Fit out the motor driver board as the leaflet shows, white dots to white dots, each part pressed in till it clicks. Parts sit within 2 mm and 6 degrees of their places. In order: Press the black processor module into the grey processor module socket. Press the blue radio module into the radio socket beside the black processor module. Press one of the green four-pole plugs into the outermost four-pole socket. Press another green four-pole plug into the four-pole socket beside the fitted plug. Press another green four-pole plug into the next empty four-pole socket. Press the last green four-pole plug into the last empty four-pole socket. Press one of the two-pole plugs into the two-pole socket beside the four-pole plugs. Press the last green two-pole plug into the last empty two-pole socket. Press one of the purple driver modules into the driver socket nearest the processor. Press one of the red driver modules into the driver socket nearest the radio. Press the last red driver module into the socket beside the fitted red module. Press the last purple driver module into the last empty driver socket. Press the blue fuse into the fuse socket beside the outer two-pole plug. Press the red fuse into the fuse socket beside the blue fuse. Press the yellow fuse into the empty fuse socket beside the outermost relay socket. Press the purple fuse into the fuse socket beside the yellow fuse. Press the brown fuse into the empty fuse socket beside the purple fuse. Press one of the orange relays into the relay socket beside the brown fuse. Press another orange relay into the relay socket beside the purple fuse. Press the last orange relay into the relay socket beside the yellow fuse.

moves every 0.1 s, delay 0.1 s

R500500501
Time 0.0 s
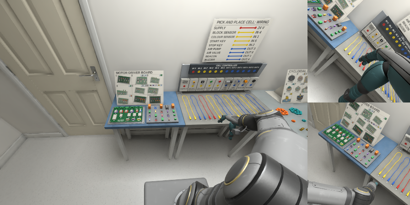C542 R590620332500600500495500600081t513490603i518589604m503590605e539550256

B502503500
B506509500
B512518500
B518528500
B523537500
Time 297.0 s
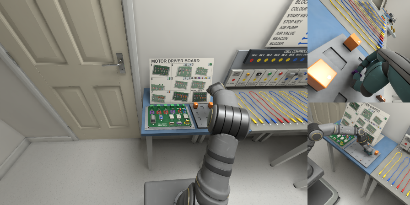C542 R605631374500600500600500503000t515531590i516545592m506537554e550562301

R484476495500486500500
R475479493500481499500
R467485491501477499500
R464489490501476499500
R463492489501476500500
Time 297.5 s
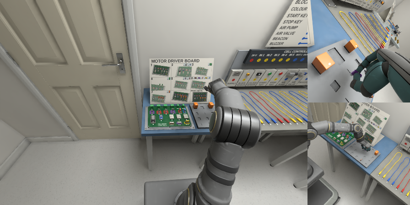C542 R598622372501600501597499524000t515531590i516545592m506538553e547556292

R463494489501476500500
R462496490501476500500
R462497490501476500500
R462497490501476499500
R462498489500475499500
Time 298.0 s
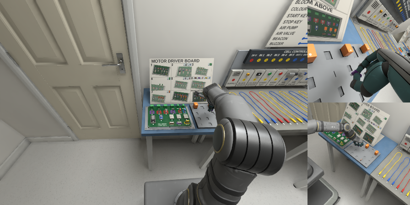C542 R580621364501600503583497555000t515531590i516545592m506538553e540551273

R462499489500475499500
R462500490500476500500
R462501490501476500500
R462501490501476500500
R462502489501476500500
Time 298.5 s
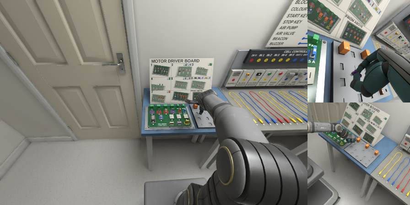C542 R564620359502600505559495581000t515531590i516545592m506538553e536550262

R463503489501476500500
R463504490501476500500
R463505490501475500500
R463506490501475500500
R464508490501476500500
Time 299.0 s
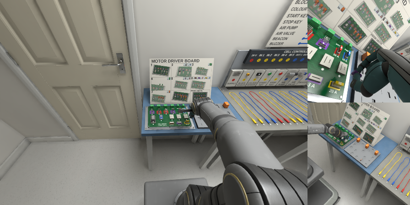C542 R548622355501600507527493596000t514531590i516545592m506538553e536550253

R469511492500478499500
R475513493500482499500
R484513496500487500500
R492513498
hold
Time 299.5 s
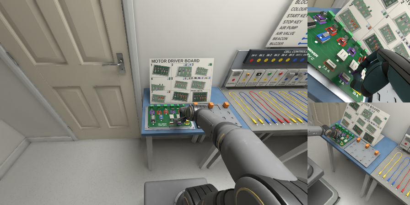C542 R536627351500600508496492600000t514531590i516545592m506538553e540550250

R500505500500499500500
hold
hold
hold
R500500501501504503500
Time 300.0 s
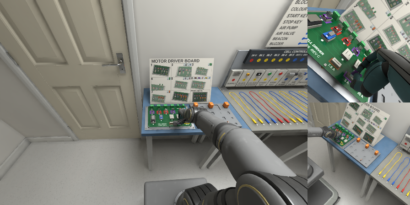C542 R535628351499600508495492600000t514531590i516545592m506538553e540550251

R500501501501508506500
R500501501501508506500
R500502500
R500502500500502501500
R501503500
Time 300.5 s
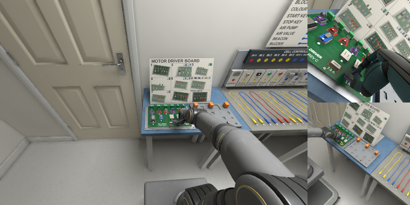C542 R535629351494599509503491600000t514531590i516545592m506538553e539550250

R501502501
hold
hold
hold
hold
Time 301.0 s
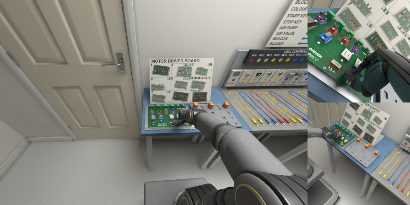C542 R535629351494599509503491600000t514531590i516545592m506538553e539550251

R500499500
R500499500500499499500
R500499500500497498500
R500501500
hold
hold
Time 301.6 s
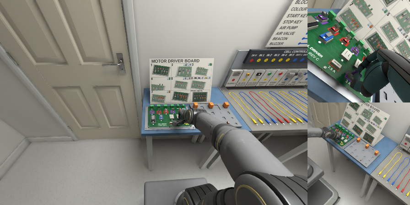C542 R535629351496599509501491600000t514531590i516545592m506538553e539550251

R501501501
hold
hold
hold
R500500500
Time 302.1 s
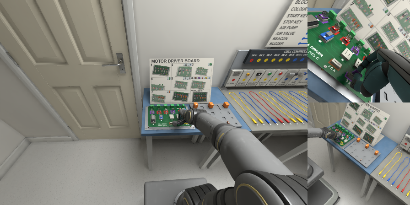C542 R535630351496599509500491600000t514531589i516545592m506538553e540550251

hold
R500498500
R500498500499499500500
R500498501498497499500
R500499501498496498500
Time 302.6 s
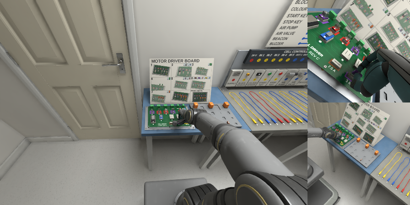C542 R535629351496600509500491600000t514531589i516545592m506538553e540550251

hold
R501501501
R501502501
hold
hold
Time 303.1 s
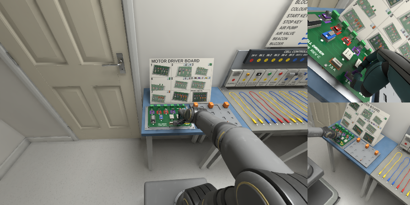C542 R535629351498600507497493600000t514531589i516545592m506538553e540550252

R500501500
hold
hold
Rt501504499i501494496
hold
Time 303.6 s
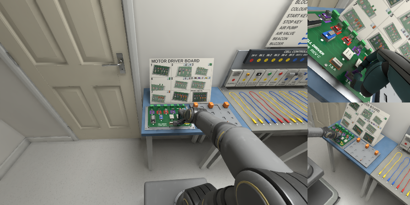C542 R535630351497600507497493600000t515531589i516545592m506538553e540550252

R500499500
R500498500499500499500
R500498501498498497500
R500498501497496494500
R501499501497496494500
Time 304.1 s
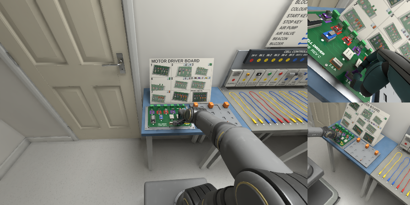C542 R535629351498600506496493600000t515531590i516545592m506538553e540550252

hold
R501502500
hold
R500502501
R500501501
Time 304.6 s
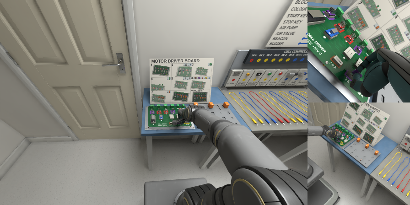C542 R535630351504600504492496600000t515531590i516545592m506538553e539550252

hold
hold
R500501500500501500500t501507497i502492494
Rt502514493i503486489m500500501
R500503500500502498500t503521486i505480482
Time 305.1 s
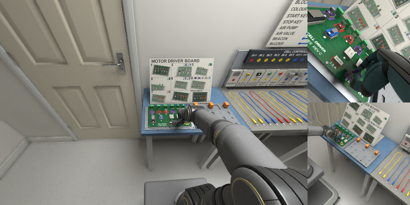C542 R535630351504600504493496600000t515531590i516545592m506538553e539550253

R500504500500501497500
R500506500500501496500t503521486i505479482
R500507500500500496500m500500499
R500509500499500496500
R500510499
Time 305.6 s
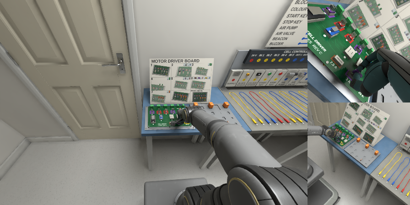C542 R535630351507600505494496600000t515532590i516545591m506538554e537550253

R500511499
R500511499
hold
R499508499t504521485i505479483
hold
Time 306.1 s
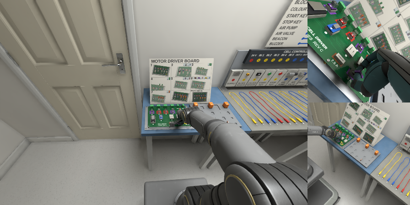C542 R535632352510599505494496600000t514532590i516545591m506538553e537550254

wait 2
R500505499499500497500
R500502499499500494500
R499501499500500488500
R499500499500500484500
R498499499500500482500
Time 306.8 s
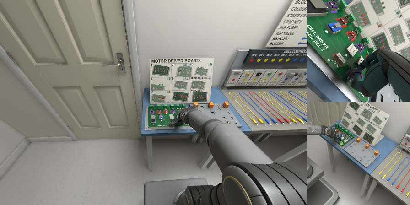C542 R536632351515599504494497600000t514532590i516545592m506538553e536550254

R498499500500500483500
hold
R500500500500500494500
hold
hold
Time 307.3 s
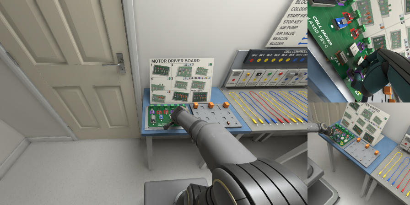C542 R537630355534594505493498600000t514532590i516545592m506538553e535549258

hold
R501501499500500499500
R501503499500500498500
R500505499
R500507499500500498500
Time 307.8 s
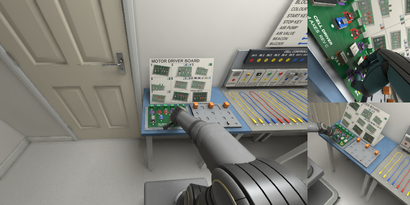C542 R537630355536593505493497600000t514532590i516545592m506538553e534549258

R500509499
R501511499
hold
hold
hold
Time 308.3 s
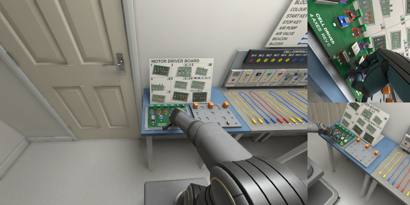C542 R535632352537593506494497600000t513532589i516544591m506538553e532550256

R500505500t505519487i505481485
R500502500t504516491i503485489
R500501500t504512494i503487492
R500499500t503509496i502491495
Rt501503498i501497498
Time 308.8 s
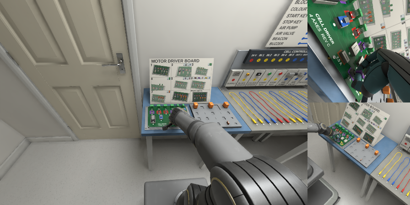C542 R535632351537593505494497600000t513532589i516544591m506538553e532550255

Rt500500499i500500499
Rt500499500i500501500
Rt500498500i500501500
Rt500497500i500502500
Rt500495500i500504499
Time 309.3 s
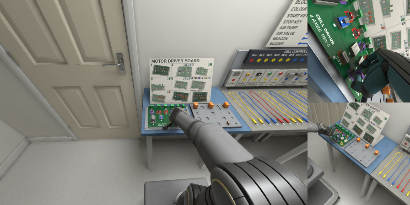C542 R535632351537593505493497600000t513531589i516546592m506538553e532550255

hold
Rt500499500i499504500m500499502
Rt501501501m500500505
R501500501500500501500t501501501i499502501m500500505
R501499500499501507500m500500505
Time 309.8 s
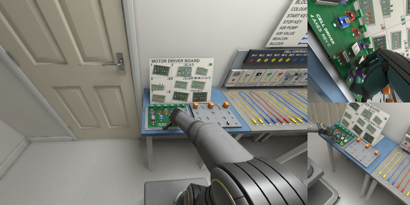C542 R535632351537593505493497600004t513527589i515551591m506537555e532550255

R502498500498501514500m499500505
R502496500498501520500t501500500m499499504
R503496501498501523500
R502496502498501523500
R502496502498501521500m500500501
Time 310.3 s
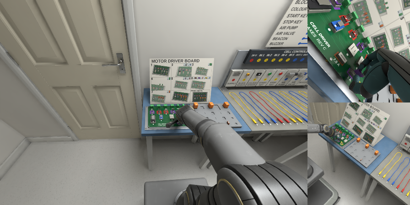C542 R535631351519598502495499600004t514527590i515552592m505536561e535550254

R501497502499501515500
hold
hold
hold
hold
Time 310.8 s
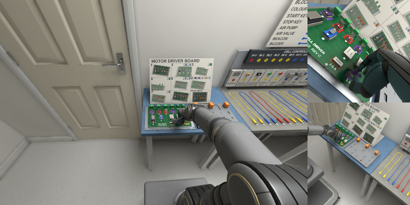C542 R535630351500600501496499600004t515527590i515552592m505536562e538550254

R500501500
R500501500499500500500t500502500i500497500
Rt500504500i501495500
hold
R501500500t500503501i501495500
Rt500503501i501495500
Rt500498500i500499499
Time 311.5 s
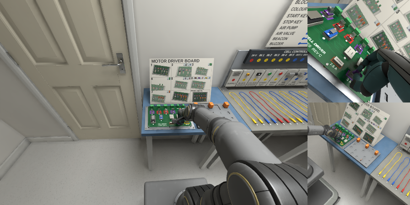C542 R535630351500600500496500600000t515531590i516547592m505536562e538550254

Rt501507495i501492494m500500499
Rt502516488i503485488m500500497
Rt504522484i505481484
Rt503520486i505481485m500500497
Rt503521486i505480485m500500497
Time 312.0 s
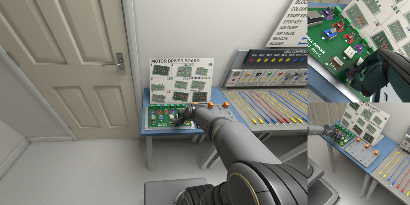C542 R537629355500600500496500600000t515532589i516546591m505536560e540549258

hold
Ri505480484m500500497
Rt503520485
hold
R500502500m500500498
R500504500500500499500
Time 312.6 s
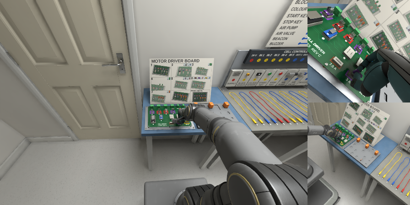C542 R535630351500600500496500600000t515533590i516546592m505536555e538550254

R500506500500500498500
R500507500m500501499
R500509500500500498500
R500510500499500498500
R499511499
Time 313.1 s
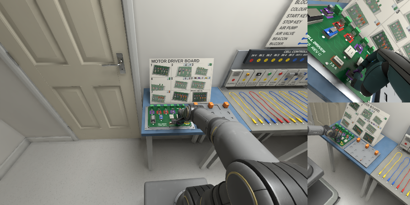C542 R535631351502600501497499600000t515533589i516546592m505537553e538550255

R499511500
hold
R499511500
hold
R499510499
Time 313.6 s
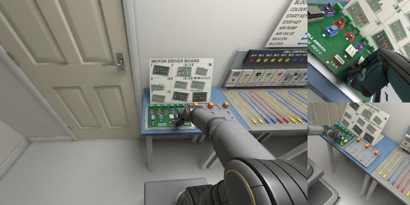C542 R535632352503600501497499600000t514532588i516546591m505537553e537550256

hold
hold
R499506499499499497500
R499502499499499493500
R499501499499500489500
R499500499500500485500
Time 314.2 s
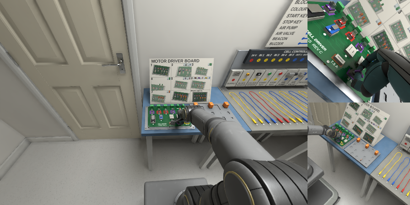C542 R535632351509600500496500600000t514533589i516546592m505537553e536550255

R498499499500500484500
R498499500500500484500
R499500500500500489500
hold
hold
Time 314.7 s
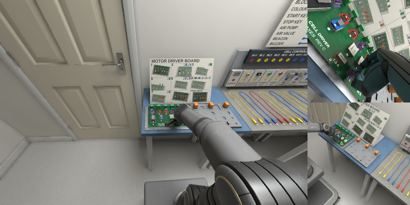C542 R537630355526596501496500600000t514533589i516546592m505537553e536549259

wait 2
Rt503516489i504482486m500501499
Rt503512492i503485489
Rt502510494i502487491
R500500500t502507496i502491494
Rt500502499i500497498
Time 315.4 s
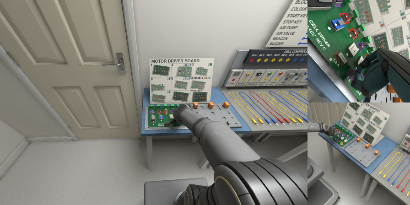C542 R535631351527596501496500600000t514533589i516546592m505538553e533550255

Rt499500500i499500500
Rt500499500i500502500
Rt500498500i500502500
Rt500497500i500503500
Rt500495500i500504500
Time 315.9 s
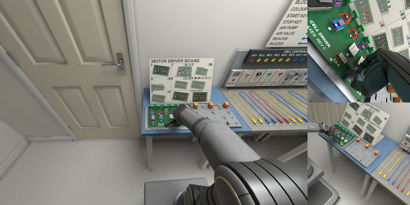C542 R535631351527596501496500600000t514531589i515548592m505538552e533550255

Rt500497500i499504500m500499503
Rt500498501m500500505
Rt501499501m500500505
R501499501500500502500m500500505
R501497500501500507500
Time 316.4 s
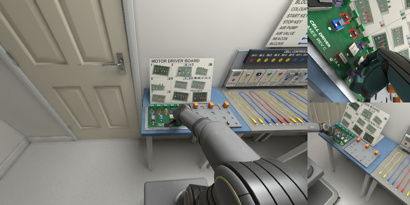C542 R535631351527596501496500600005t514528590i515552592m505538557e533550255

R501493500503499513500
R502490500505499517500m500500502
R502489500506499518500
R502490501505500516500
R501493500504500512500m500500501
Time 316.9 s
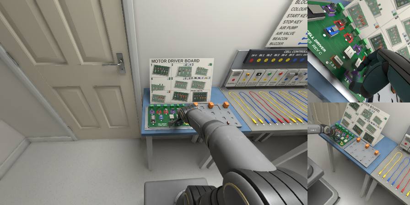C542 R535628351511599505496495600005t515527590i515552592m505537560e536550251

R501496501502500508500
hold
Rm500500501
R501500500500500500500
hold
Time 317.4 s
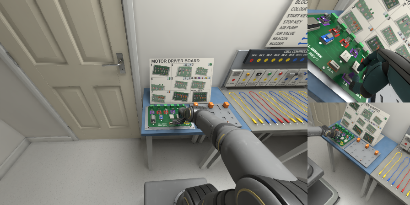C542 R535627351499600509497491600005t515527590i515552592m505537562e539550250

Rm500499501
R500500501
hold
Rt500504501i501494500
hold
Rt500504500
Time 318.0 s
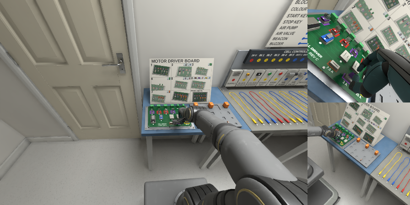C542 R535627351499600509497491600002t515529591i515550592m505536563e539550250

Rt500503500i501494500
Rt500503499i501495499
Rt500503500i500496499
Rt500504500
Rt500504500
Rt500500499i500498499
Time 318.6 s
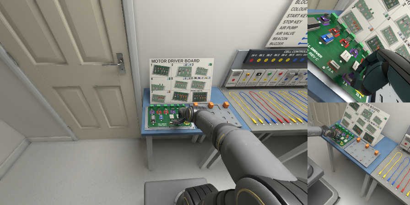C542 R535627351499600509497491600000t515534591i516543592m505536563e539550250

Rt500502498i501496498m500500498
Rm500500497
hold
Rm500500497
R501501500
R501503500
R501504500m500501499
R500504501
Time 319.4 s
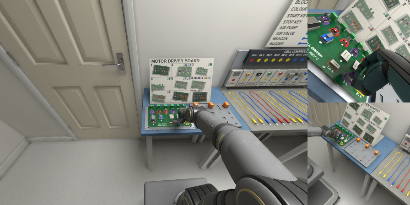C542 R535627351499600509497491600000t514534590i516542592m505536558e539550250

R500503501t500501499i500498499
R500503501
Ri500498499
hold
Rt501504498i501497498
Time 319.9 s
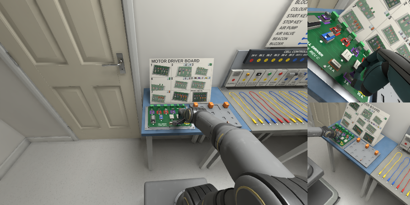C542 R535628351499600509497491600000t514533590i516542591m505537558e539550250

Rt501506497i501495497m500500498
Rt501507497
Rm500500498
R501500500t501509496i501492496m500500498
R501498500t502510495i502491495m500500498
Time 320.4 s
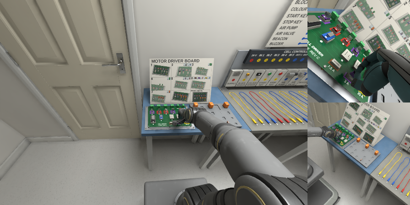C542 R535628351499600509497491600000t514534590i516542590m505537556e539550250

R501497501i502491494m500500498
Rt502511494i502491494m500501498
R501499502
R501500502
R501501502
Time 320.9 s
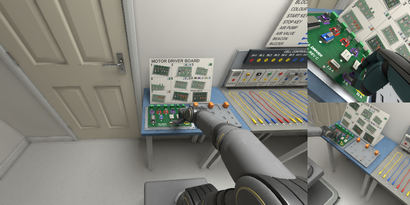C542 R535627351499600509497491600000t514534590i516541591m505538553e539550250

R500503501
R500504501
R500505500t502509495i502492495m500500499
R500505500t502508496i502493496
Rt502511494i502491494
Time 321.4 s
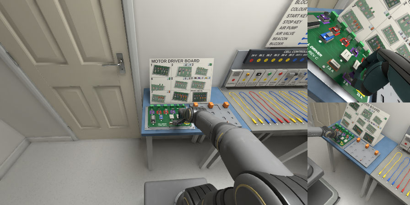C542 R535628352499600509497491600000t514534590i516541591m505538552e539550251

hold
Rm500500501
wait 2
R500506500
R500508501
R500510501
R500511501
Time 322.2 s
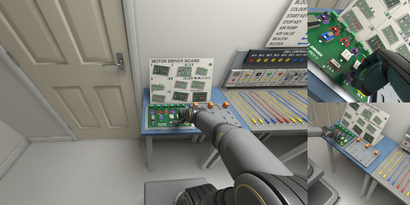C542 R535628352499600509497491599000t514534590i516542591m505538553e539550251

hold
hold
hold
R500503500
R500499500
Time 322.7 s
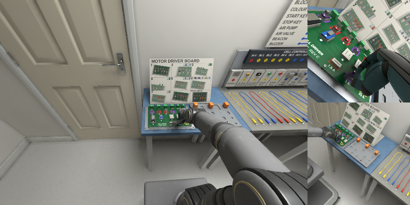C542 R535629352499600509497491600000t514534590i516542591m505538553e539550252

R500493500
R500489500
R501487500500502499500t501506496i501495496m500500502
R503488501500504500500t501498499i500504499m500499506
R509489501500508500500t500493500i498510500m500499507
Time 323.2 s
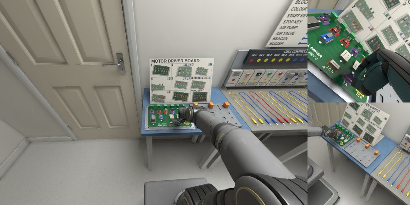C542 R535626351500600509498491600000t514534590i517542591m505538554e539550249

R516488501499512501500t500492501i498510501
R524488500499517501500m500500505
R530488500499520501500m500499503
R535491499499522500500m500500502
R537492499499523500500i500501500
